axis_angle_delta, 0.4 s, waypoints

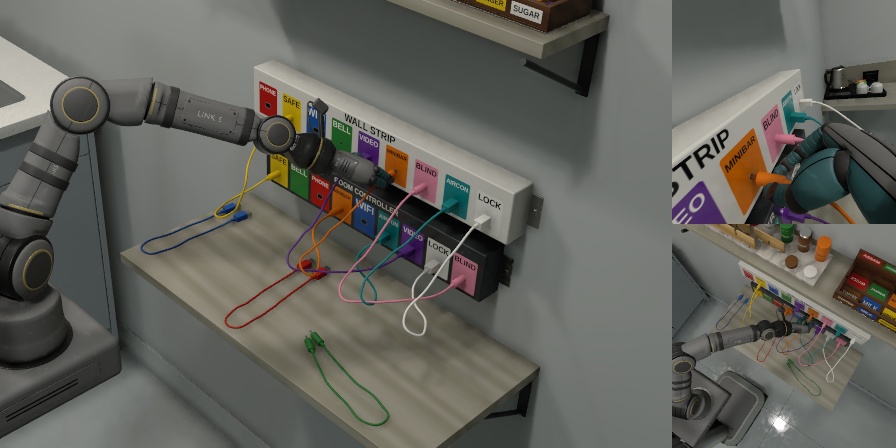R 640 -247 278, 83 -1 -56, -1 -100 0, 2, tips 13 29 104, 13 51 105, 6 37 55. Base. Camera -461 -1205 1139, 60 58 -55, 71 -70 3

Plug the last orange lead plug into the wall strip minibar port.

position: 0.2 0.1 0.1; rotation: -0.14 -0.78 0.61 0.2; gripper: 0.0; thumb: 0.2 1.0 -0.3; index: 0.1 -1.1 -0.3; middle: 0.0 0.0 -0.2
base: 0.0 0.0 0.0
